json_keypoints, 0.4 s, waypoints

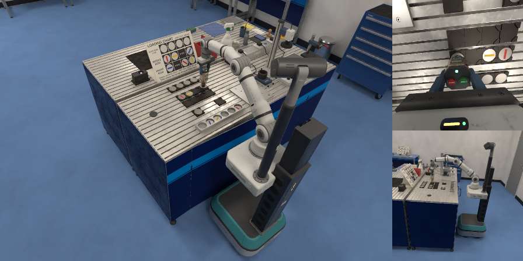R 754 -69 1053, 0 1 -100, -3 100 1, 54. Base. Camera -477 921 2071, 55 -42 -72, -58 -82 3
{"arm": {"points": [754.0, -69.4, 1172.8, 755.3, -105.5, 1052.6, 753.2, -31.8, 1053.1]}, "base": [0.0, 0.0, 0.000]}

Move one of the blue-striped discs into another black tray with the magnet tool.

{"arm": {"points": [752.7, -68.9, 1165.3, 753.9, -100.0, 1045.1, 752.0, -36.2, 1045.5]}}
